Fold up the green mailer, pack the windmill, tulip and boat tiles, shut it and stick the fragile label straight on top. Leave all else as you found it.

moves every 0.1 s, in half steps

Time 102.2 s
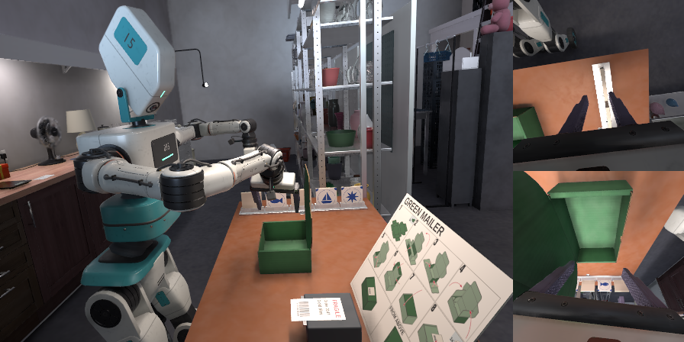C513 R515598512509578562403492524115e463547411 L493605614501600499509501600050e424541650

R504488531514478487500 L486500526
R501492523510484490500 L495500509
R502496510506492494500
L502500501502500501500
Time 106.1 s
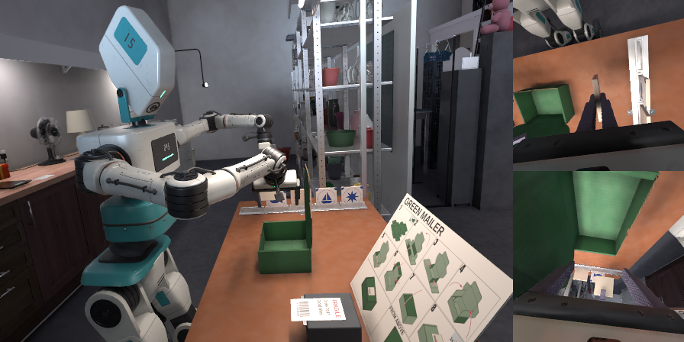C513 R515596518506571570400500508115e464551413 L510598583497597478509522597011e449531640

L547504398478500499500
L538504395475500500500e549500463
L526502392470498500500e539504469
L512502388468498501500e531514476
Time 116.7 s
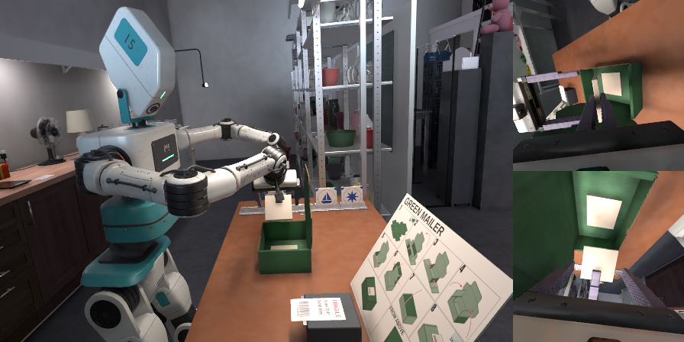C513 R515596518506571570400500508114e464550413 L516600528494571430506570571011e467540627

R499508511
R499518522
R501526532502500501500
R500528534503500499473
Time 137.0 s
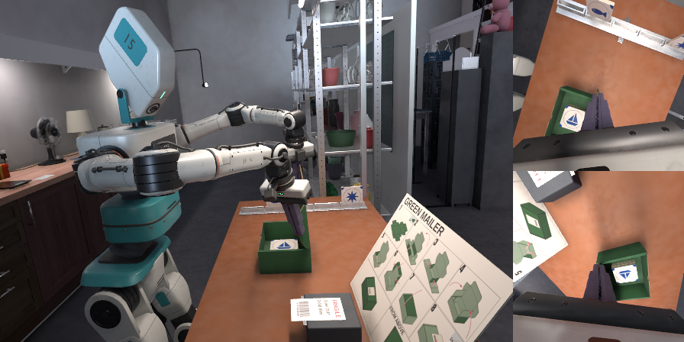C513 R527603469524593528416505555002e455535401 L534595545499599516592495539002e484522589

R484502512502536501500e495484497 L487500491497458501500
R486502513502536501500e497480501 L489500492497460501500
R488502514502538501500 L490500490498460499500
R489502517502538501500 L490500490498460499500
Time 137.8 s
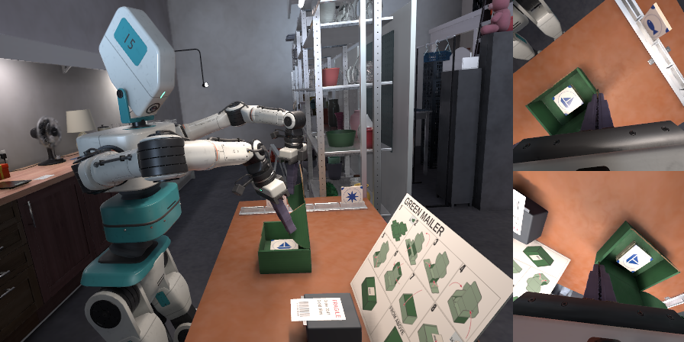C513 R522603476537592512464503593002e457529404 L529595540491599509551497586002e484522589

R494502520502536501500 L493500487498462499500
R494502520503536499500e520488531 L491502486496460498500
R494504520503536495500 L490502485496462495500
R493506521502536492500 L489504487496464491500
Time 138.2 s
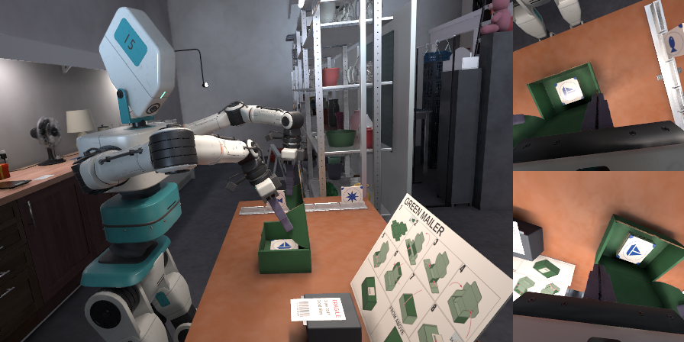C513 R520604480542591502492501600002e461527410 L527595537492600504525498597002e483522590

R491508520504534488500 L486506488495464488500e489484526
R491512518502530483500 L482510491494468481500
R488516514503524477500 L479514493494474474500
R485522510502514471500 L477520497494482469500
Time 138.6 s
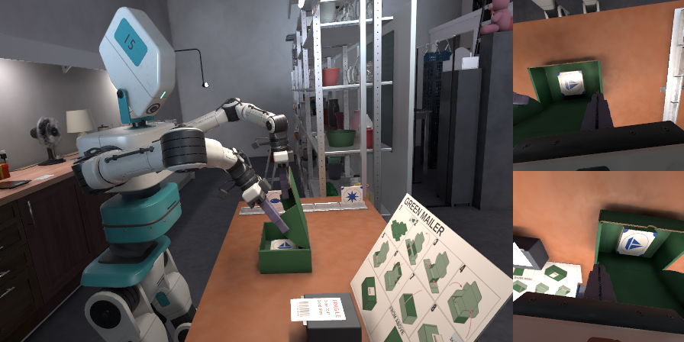C513 R518606483557582494513499599002e465528416 L522598535508600499504501600002e480518598

R486524506499506468500 L475524500496492466500
R486528504498502465500e517528523 L476528503497498462500
R487528502497500467500 L478528504499500463500
R490522502496498473500 L482522504499502472500
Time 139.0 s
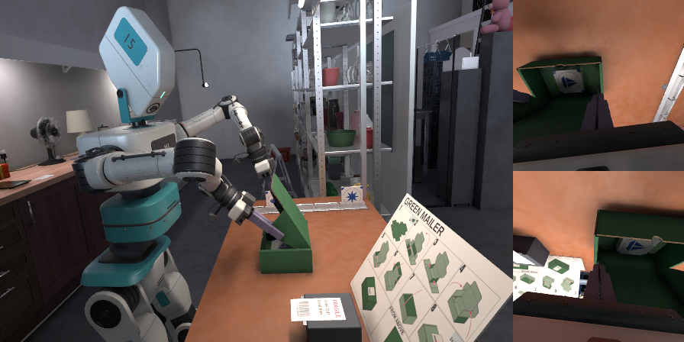C513 R515611483575566492514497599002e469534421 L517603535532595497503503600002e475515606

R493516501498498483500 L486516501499502481500
R495510502499498493500 L493508501500500491500
R497504501
hold
R497502501500500500500
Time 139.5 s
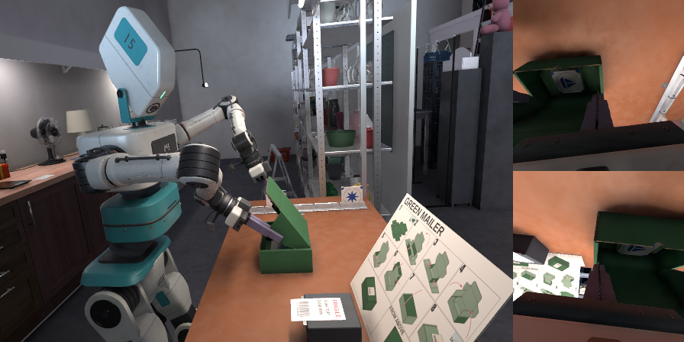C513 R514613483580559492513497599002e470538423 L516606536541591496504503600002e475515607

hold
hold
L498500499500500500518
hold
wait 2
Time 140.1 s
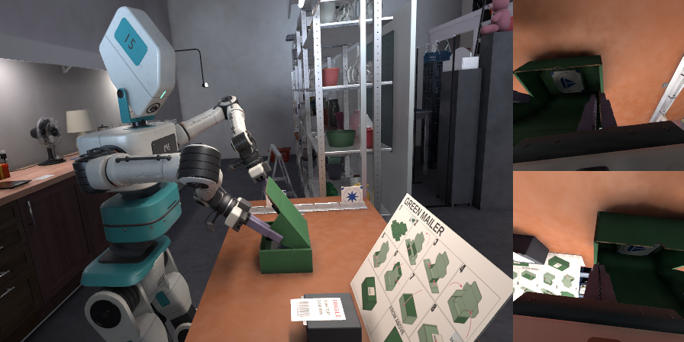C513 R514613483581558491513497599002e470539424 L516606536541591496504503600019e475515607

L500500500
hold
hold
hold
L497496501
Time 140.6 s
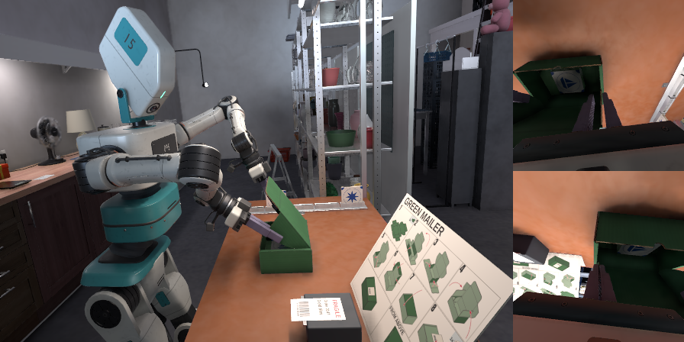C513 R514613483581558491513497599002e470539424 L516606536541591496504503600020e475515607

L490478502
L482458504502502501500e483472507
L480446508506512501500
L484446514509522500500
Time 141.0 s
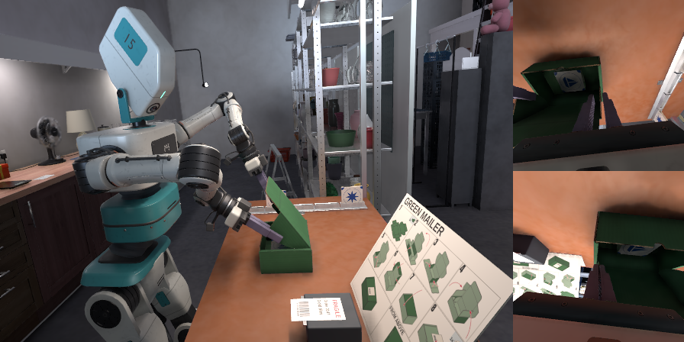C513 R514613483581558491513497599002e470539424 L512598536540591496508501600020e472511609

L494460520512528502500
L501474519514534503500
L506480519514536503500
L505482521515534501500
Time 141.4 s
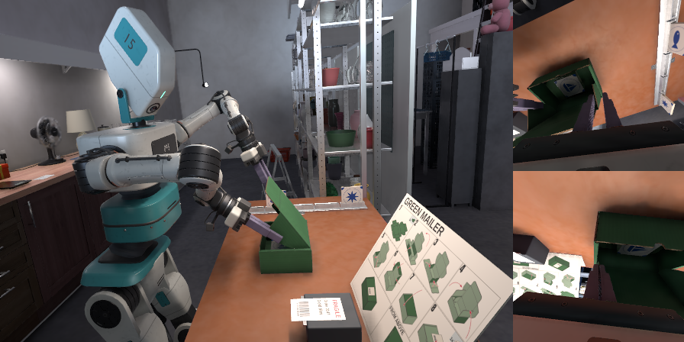C513 R514613483581558491513497599002e470539424 L512591541538592495532492595020e467509614

L506482519515534501500
L507480517514534503500e487494511
L507480517514534503500e488494510
L509482514514536503500e494498508
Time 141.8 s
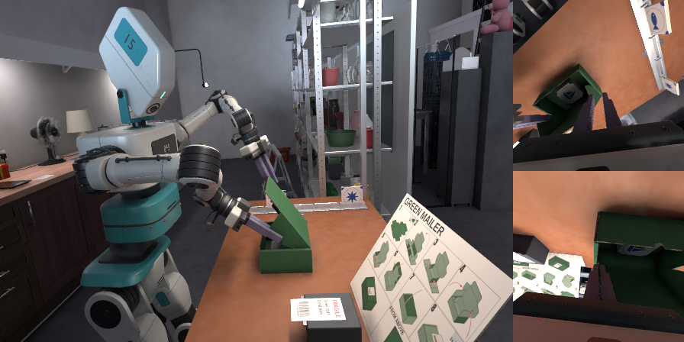C513 R514613483581558491513497599002e470539424 L513587544536593496552484584020e465509617

L511484508513536505500e498500504
L513484505511536506500e501500498
L513484500510536507500
L515484497509534509540
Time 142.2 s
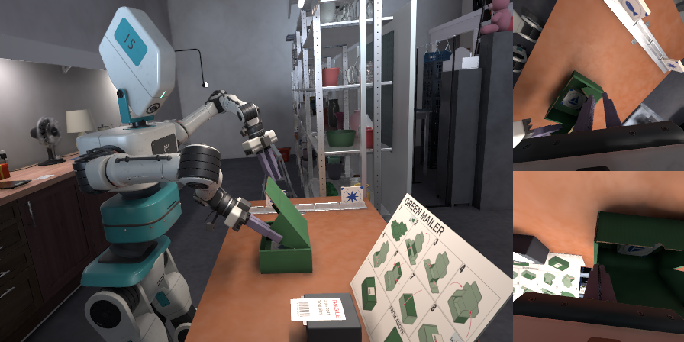C513 R514613483581558491513497599002e470539424 L516583546529595495576480562020e465509617

L517486493510534512540
L518486492510536512540
L519486490508536511540
L519486490507534513540
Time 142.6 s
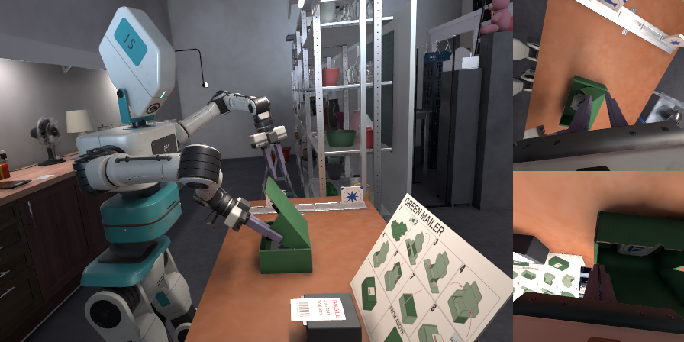C513 R514613483581558491513497599002e470539424 L520580544520598495590484541032e469510612

L519486490507534513519
L519486490508536511500
L519486490508536511500
L519486485508534511500e520498454
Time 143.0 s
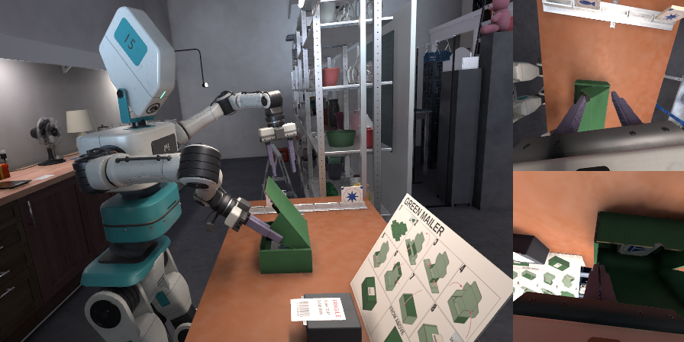C513 R514613483581558491513497599002e470539424 L524577542509599496598491515062e474511605

L517488473508532511500e522496442
L511488454506530510500e523496431
L500494423503518506500
L488502399502506501500
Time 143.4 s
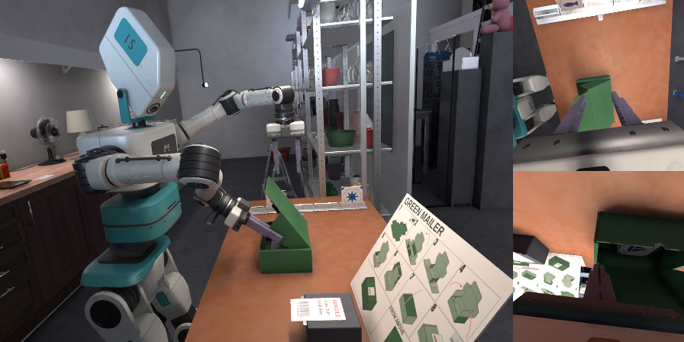C513 R514613483581558491513497599002e470539424 L526574531500600500600500491062e479510589

L484506390
L482506398e507498420
L475510432
L469516470
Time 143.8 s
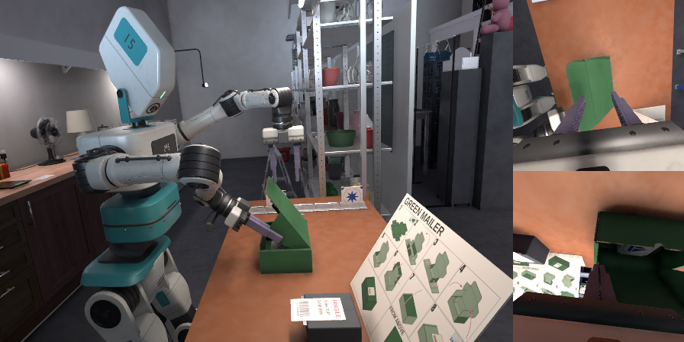C513 R514613483581558491513498599002e470539424 L522576510500600501600500491062e481511573

L468522492
L470526500
L474532502
L478536502
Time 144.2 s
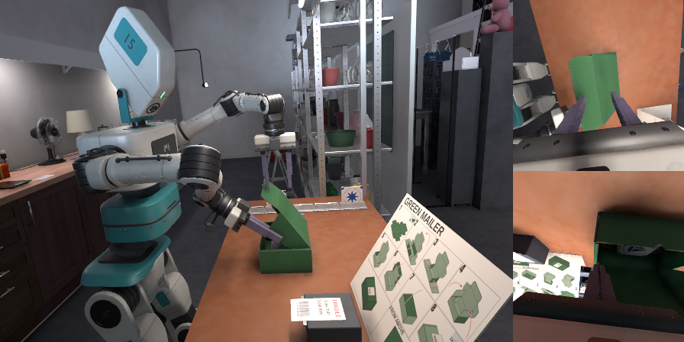C513 R514613483581558491513497599002e470539424 L516580510501600500600499491062e481511577

L486542501
L493544501e503510506
L500546500
L509546500
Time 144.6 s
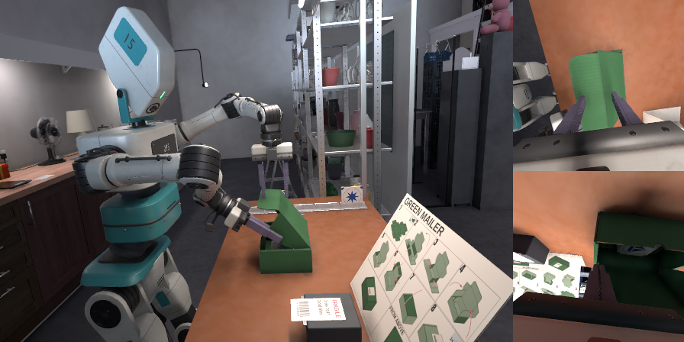C513 R514613483581558491513497599002e470539424 L513588510500600500600500491063e482514578

L517544498
L522536498
L507508499
L492478502
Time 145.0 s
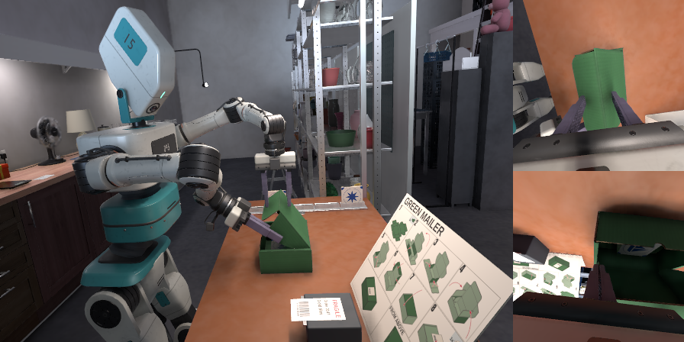C513 R514613483581559491513497599002e470538424 L514595510499600500600501491063e484517577

L488468501
L493476501
L496488500
hold
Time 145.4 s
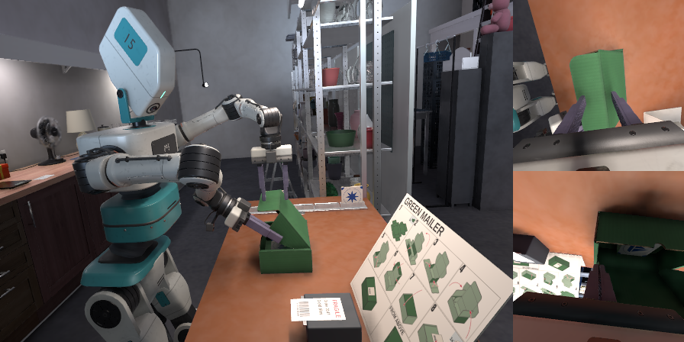C513 R514613483581558491513497599002e470539424 L513590510500600500600500491062e482514579

hold
hold
R500502500501500503514
hold
hold
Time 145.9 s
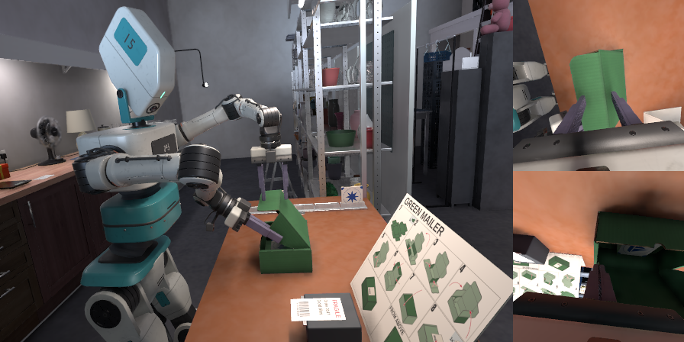C513 R514613483581558491513497599002e470539424 L512589510500600500600500491062e482514579

hold
hold
hold
hold
hold
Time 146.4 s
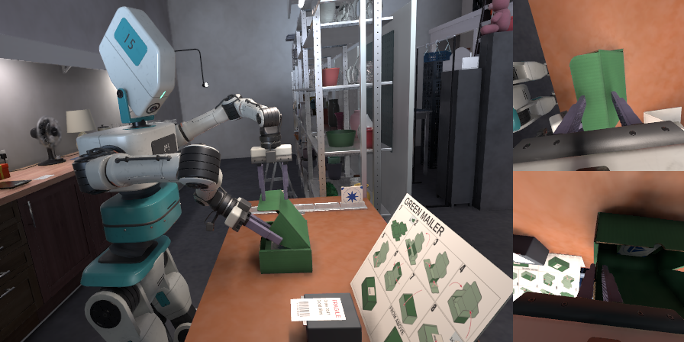C513 R514613483580559491513497599016e470539424 L512590510500600500600500491062e482514579

R493498501
R481498501
R467500503e503502506
R452500501e503504511 Le498494499
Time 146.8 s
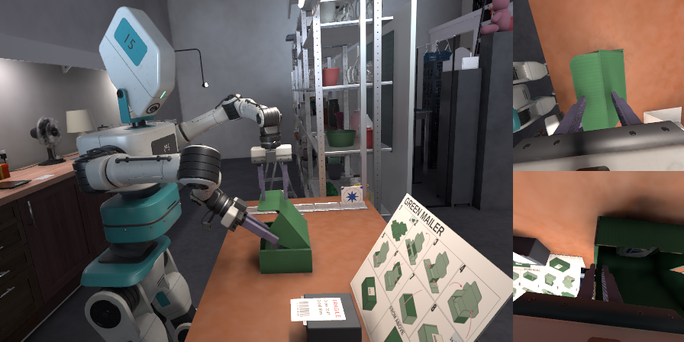C513 R510613484580559492513497599016e470539424 L512590510500600500600500491062e482514579

R459500496503496504500
R486504488508490511500
R506508480511486517500
R510508478512482520500
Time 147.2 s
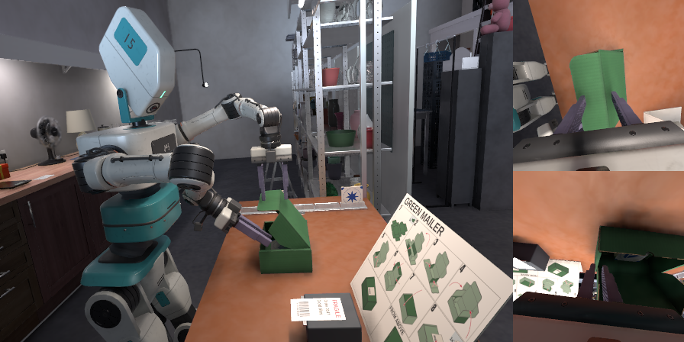C513 R505614482577564498508494600016e466537415 L512589510500600500600500491062e482513578

R509506480511482522500
R509504480512484520500
R523508483510488515500e458482455
R549520490505494507500e489494487
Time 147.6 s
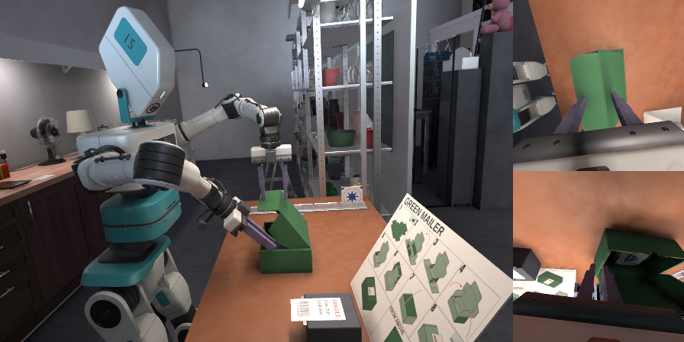C513 R508615477565574514496485599016e455531401 L512590510500600500600500491062e482514578

R550530495e510506507
R525532500e511520508
R504528500e507520504 L497504501
R500524500 L493510501
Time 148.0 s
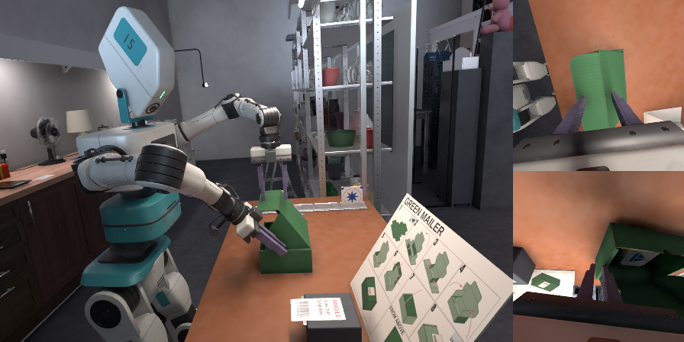C513 R515620477565574515496484599016e456534402 L512590510500600500600500491062e482514578

R497528501 L496520500
L498530499
R494526499499498506500 L503534499500500500493
L513534498
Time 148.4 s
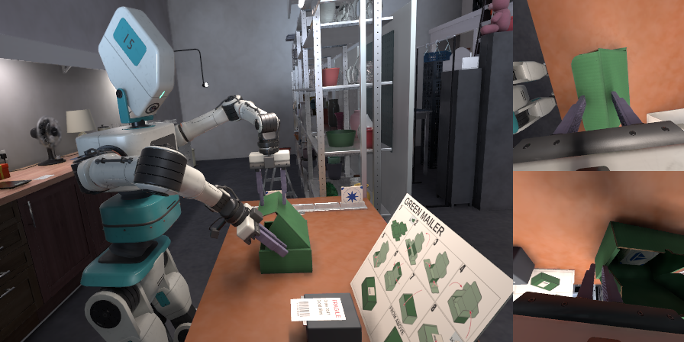C513 R516620477566573516495483598016e456535402 L511595510501600500600499491062e483516579

L520532497
L524532497499500497500
L523528499498500490500e500500500
L516518500499500486500
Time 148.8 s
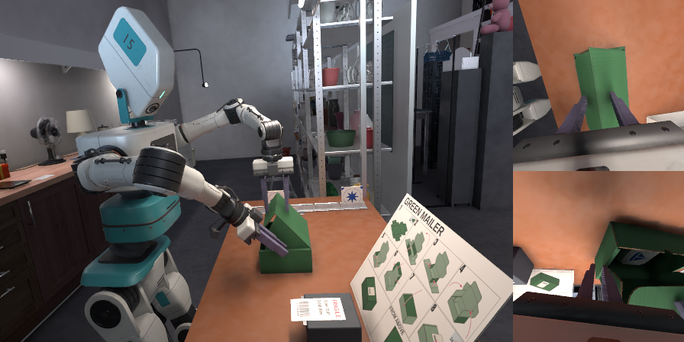C513 R516620477566573517495483598016e456535401 L514600510503600500600497491056e484518578

L509510500498498483500
L503514499498498483500
L497520501498500478500
R494526499 L492528502499500472500
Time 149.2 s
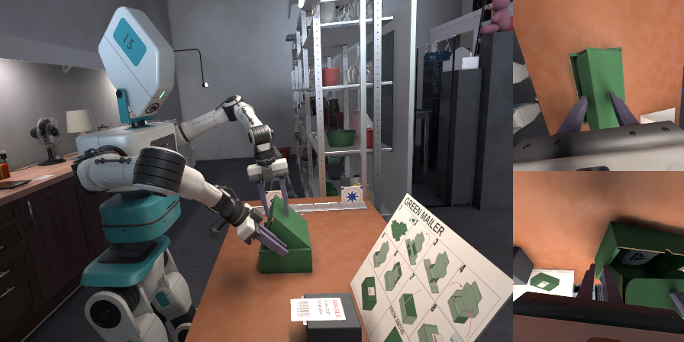C513 R516620477566573517495483598016e456535401 L513603510516599498598484491055e483516580

L490528502499500472500
L493522501499500477500
L497516501499500486500e494486494
hold
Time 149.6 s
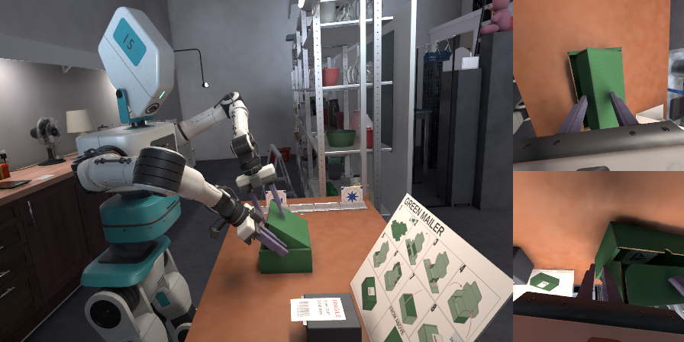C513 R516620477566573517495483598016e456535401 L511607510532595497594468491055e481512580

hold
hold
L506510501500500491500
L504518502498500483500
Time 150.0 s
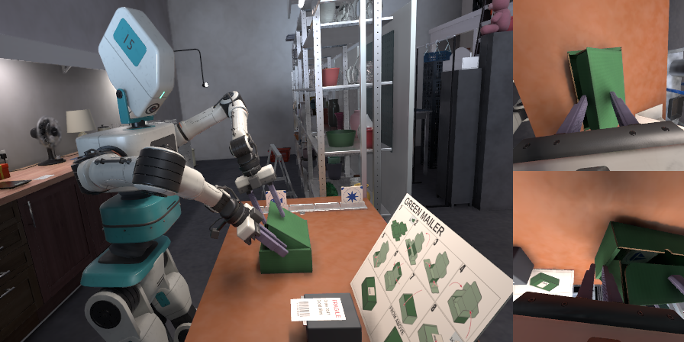C513 R516620477566573517495483598016e456535401 L510608510534594497594466491055e481512579

L498526504497500476500
L497532505498500470500
L498532504500500470500
R494522499 L501526503500500479509
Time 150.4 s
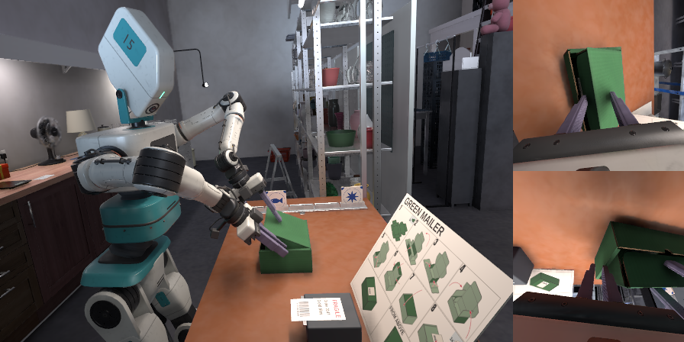C513 R516620477566573517494483598017e456535401 L509613510550587495586450492055e482512574

R494502499 L498518504499500502500e502504492
R495478497494500506500 L493514505503498524500
R495454488489492503500 L491508504504498534500
R499442472484484500500 L489510503504500536500
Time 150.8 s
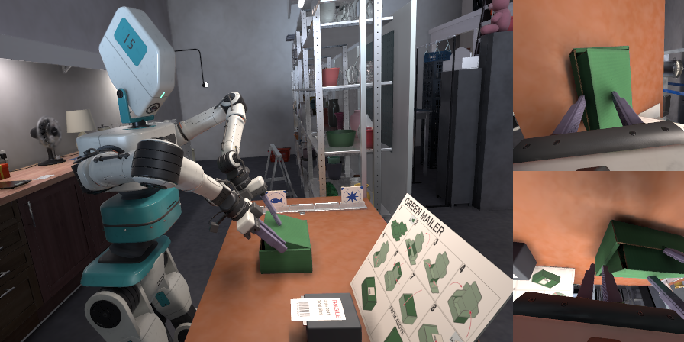C513 R515617476564575515494485599016e454529401 L507616511544590496589456492064e482513576

R498460456479478500500e458472468 L490512502504500536500
R500484448475476500500e460496465 L493516501504500539500
R499498447472474501500e462512464 L495520502504500536500
R500498445472472501500e460514465 L497524501503500533500
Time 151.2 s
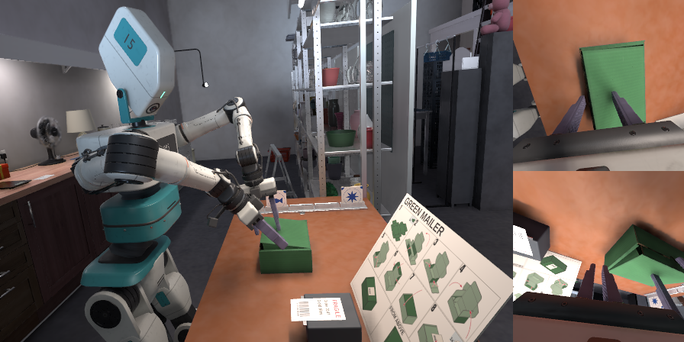C513 R515609465561578513475504597016e445527393 L505619511515599499598485491064e484519579

R500498445475472500500e460508469 L497522501502500526500
R500498445475474500500e462512473 L500518500502500517500
R499496447473474499500e465514477 L500510500502500510500
R498498444473472499500e462512478
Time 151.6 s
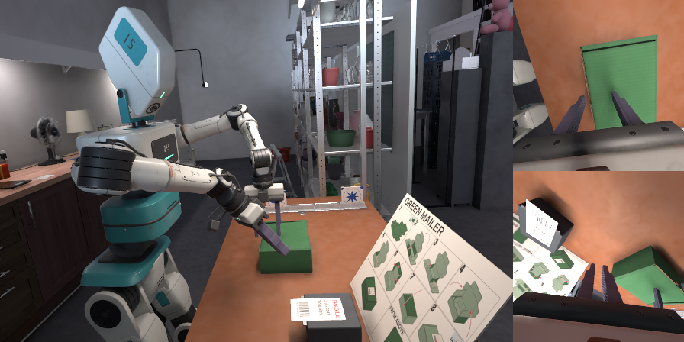C513 R514609453559580510456521587016e436529387 L504622511501600500600499491064e486524578

R500496445473472499500e465506481
R500496445473472499500e465512481
R500498445472472501500e466514482
R498498444472474501500e469508486
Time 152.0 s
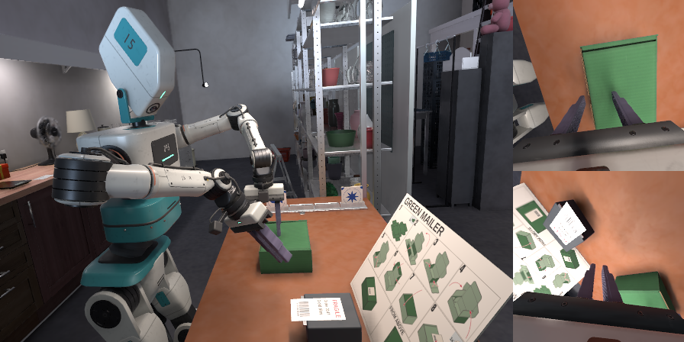C513 R514608442558581507441536572016e428532382 L504622511501600500600499491064e486525578

R500496445475474500500e470506488
R500498445475472500500e468512488
R500496445473472499500e468514488
R500496445473472499500
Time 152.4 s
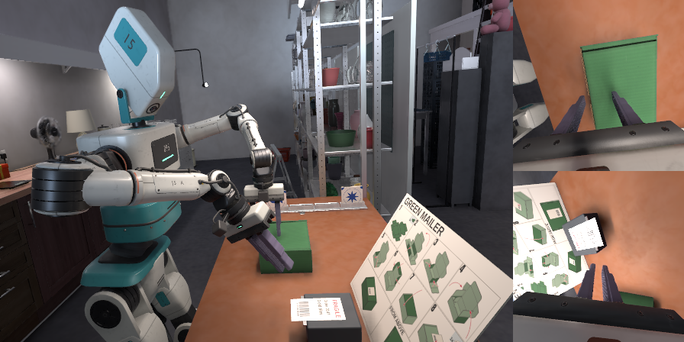C513 R514607429556583502427549547016e421534379 L504622511501600500600499491064e486524578

R500496445473474499500
R500496445473474499500
R500498445475472500500
R500502448475474500522
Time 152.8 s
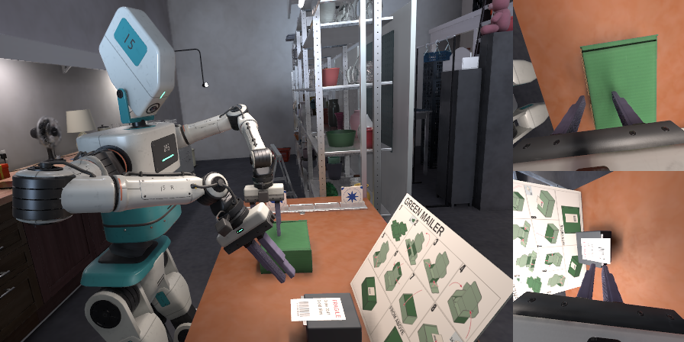C513 R514606417557582498420556521016e414536377 L504622511501600500600499491064e486524578

R500512462481482501500
R501522478488488501500
R501518489
hold
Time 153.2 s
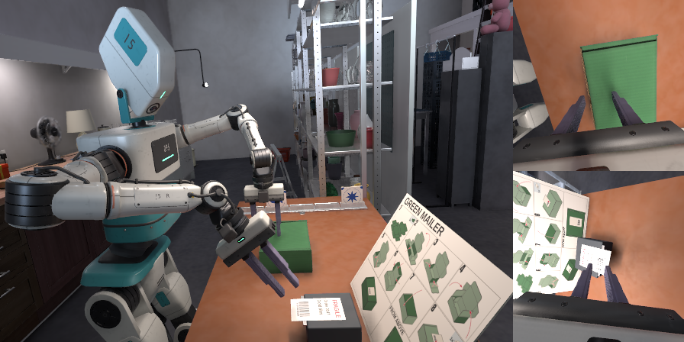C513 R514609411557582496418557507038e412537377 L504622511501600500600499491064e486524578

hold
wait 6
R503502499
hold
hold
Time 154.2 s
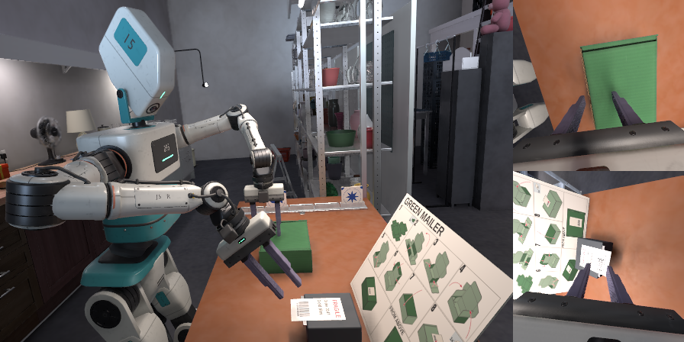C513 R514609411557582496418557507038e412537377 L504622511501600500600499491064e486524578

hold
R500512500 L500480500
R503524499 L502460501499496502500
R505536498 L510454507496484503500
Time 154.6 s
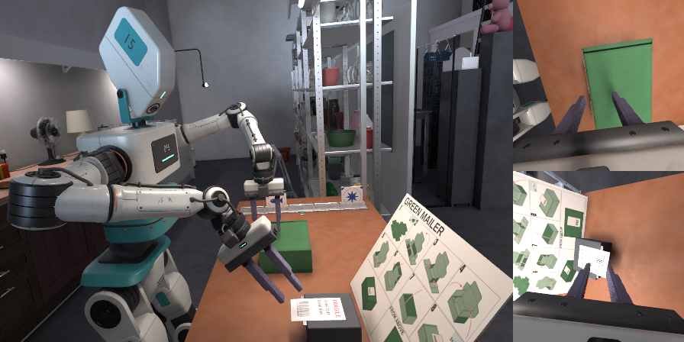C513 R514612411557582495418557507038e413537377 L504618511500600500600500492064e485523579

R508542498 L512464516494472506460e492482523
R514540499 L517478518496466507460
R519530499 L517490518496464507460
R519516499 L517494518494464506500
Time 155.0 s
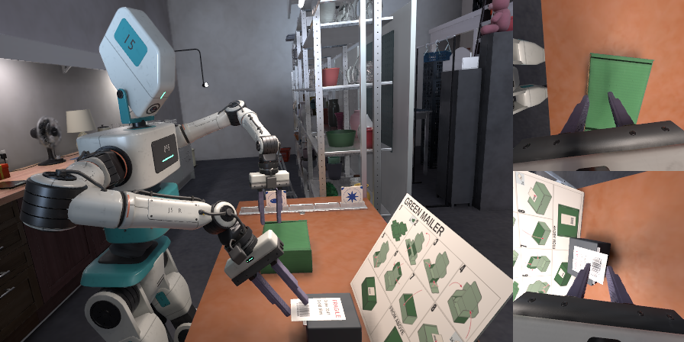C513 R518621410557582496418557507038e418538378 L508612515496600495598505519035e484521584

R514502499 L517494518494466508460
R512486499 L517492518494466508475
R510476498498500499461 L516494517494466506500
R510480498 L518494517494464506500e495498522
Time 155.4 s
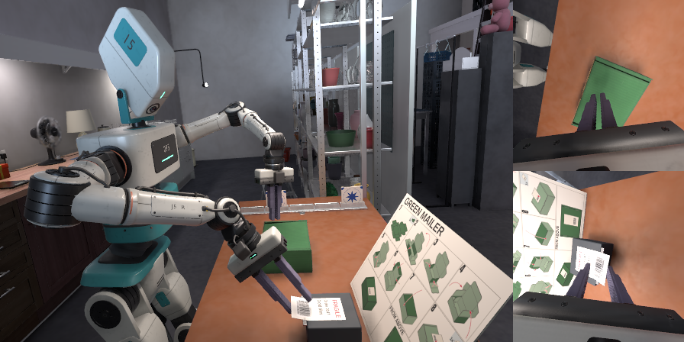C513 R519618410556582495418557507039e419538379 L511610519493599489589511544000e483522590

L520496518494464506500e494494520
L518494517494466506500
R510498498 L517494518494466508500
R503488499 L519494519494466508500
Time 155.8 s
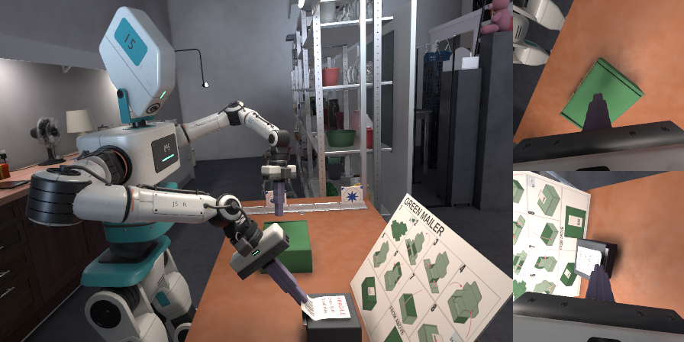C513 R521616410558582495419558506000e420537379 L515609523491598483576518563000e482522595

R498480499 L520494518496466507500
R504452500 L518492517496466507500
R508428502 L517492518494464506500
R509414514 L517494518494464506500e491496520
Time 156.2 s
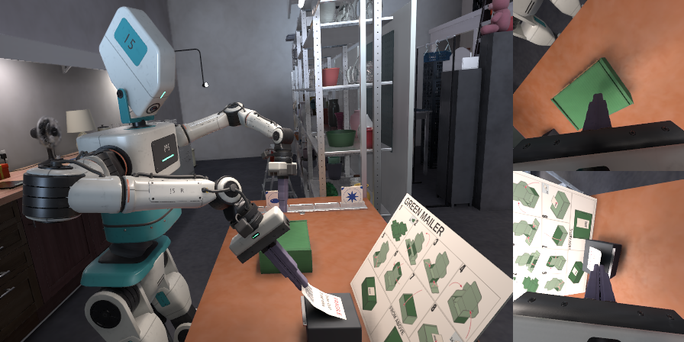C513 R522604410557582495418557507000e418535379 L520608527492597476552525582000e480523600

R507416529 L517494518494466506500e491492518
R505446559501500498500 L520492518494466506500
R500480589 L520494518494464506500
R497498603499502497500 L520494518494466506500
